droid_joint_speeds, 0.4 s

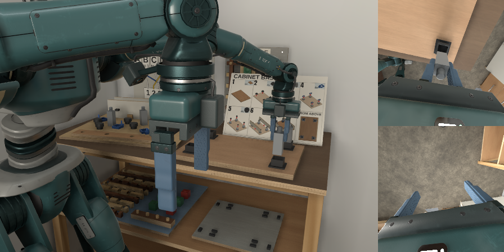R joints 100 48 -90 90 -83 98 -138, 502 -264 273, 0 0 -100, 0 100 0, 110. L joints 100 -5 125 61 62 67 39, 559 413 126, -1 0 -100, 100 -7 -1, 29. Torso joints 424. Base. Camera 647 -630 462, -35 89 -29, 93 36 0

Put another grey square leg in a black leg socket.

[0.00, 0.00, 0.00, 0.00, 0.00, 0.00, 0.00, 0.00, -0.06, 0.08, 0.00, -0.09, 0.01, -0.02, -0.02, 0.82, 0.000, 0.000, 0.000, 0.000]
